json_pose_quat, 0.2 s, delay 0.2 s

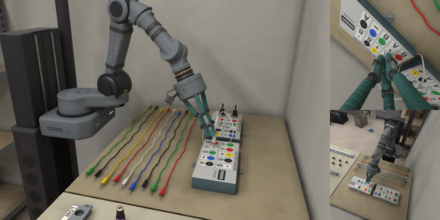R 604 -71 916, 49 -17 -86, -85 11 -51, 8. Base. Camera 670 -971 1340, -23 90 -36, 97 25 1
{"arm": {"position": [0.604, -0.071, 0.916], "rotation": [0.135, -0.627, 0.732, -0.232], "gripper": 0.008}, "base": [0.000, 0.000, 0.000]}

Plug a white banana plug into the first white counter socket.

{"arm": {"position": [0.605, -0.070, 0.904], "rotation": [0.140, -0.625, 0.733, -0.229], "gripper": 0.000}}
